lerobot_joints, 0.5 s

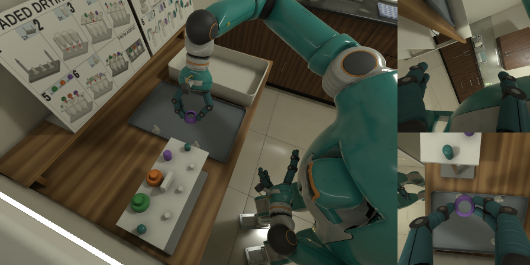R joints 81 88 -53 115 -74 79 -110, 445 -259 183, 10 26 -96, 93 -38 0, 32, tips 0 -25 145, 12 24 146, -12 25 147. L joints 2 -1 -31 121 71 -83 88, 159 -140 45, -31 -94 -12, -40 1 92, 126, tips 0 75 145, 12 -74 147, -12 -74 147. Torso joints 450. Base. Camera 472 116 630, -8 -56 -82, -100 8 4
{"right_j1.pos": 81.3, "right_j2.pos": 88.0, "right_j3.pos": -52.6, "right_j4.pos": 115.4, "right_j5.pos": -74.3, "right_j6.pos": 78.9, "right_j7.pos": -109.6, "right_grip.pos": 26, "right_thumb_x.pos": 0.0, "right_thumb_y.pos": -24.8, "right_thumb_z.pos": 145.4, "right_index_x.pos": 11.5, "right_index_y.pos": 24.1, "right_index_z.pos": 146.5, "right_middle_x.pos": -11.5, "right_middle_y.pos": 25.2, "right_middle_z.pos": 146.8, "left_j1.pos": 2.1, "left_j2.pos": -0.7, "left_j3.pos": -31.5, "left_j4.pos": 120.7, "left_j5.pos": 71.4, "left_j6.pos": -82.6, "left_j7.pos": 87.7, "left_grip.pos": 100, "left_thumb_x.pos": 0.0, "left_thumb_y.pos": 75.1, "left_thumb_z.pos": 145.4, "left_index_x.pos": 11.5, "left_index_y.pos": -74.1, "left_index_z.pos": 146.5, "left_middle_x.pos": -11.5, "left_middle_y.pos": -74.1, "left_middle_z.pos": 146.5, "t1.pos": 450.1, "forward.pos": 0.0, "left.pos": 0.0, "turn_left.pos": 0.0}

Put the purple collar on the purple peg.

{"right_j1.pos": 93.9, "right_j2.pos": 66.2, "right_j3.pos": -55.4, "right_j4.pos": 100.9, "right_j5.pos": -78.4, "right_j6.pos": 87.8, "right_j7.pos": -106.1, "right_grip.pos": 14, "right_thumb_x.pos": 0.0, "right_thumb_y.pos": -19.1, "right_thumb_z.pos": 144.4, "right_index_x.pos": 11.5, "right_index_y.pos": 19.5, "right_index_z.pos": 145.5, "right_middle_x.pos": -11.5, "right_middle_y.pos": 19.4, "right_middle_z.pos": 145.7, "left_j1.pos": 1.8, "left_j2.pos": -0.6, "left_j3.pos": -31.4, "left_j4.pos": 120.1, "left_j5.pos": 71.7, "left_j6.pos": -82.5, "left_j7.pos": 87.3, "left_grip.pos": 100, "left_thumb_x.pos": 0.0, "left_thumb_y.pos": 75.2, "left_thumb_z.pos": 145.4, "left_index_x.pos": 11.5, "left_index_y.pos": -74.1, "left_index_z.pos": 146.5, "left_middle_x.pos": -11.5, "left_middle_y.pos": -74.1, "left_middle_z.pos": 146.5, "t1.pos": 452.3, "forward.pos": 0.0, "left.pos": 0.0, "turn_left.pos": 0.0}
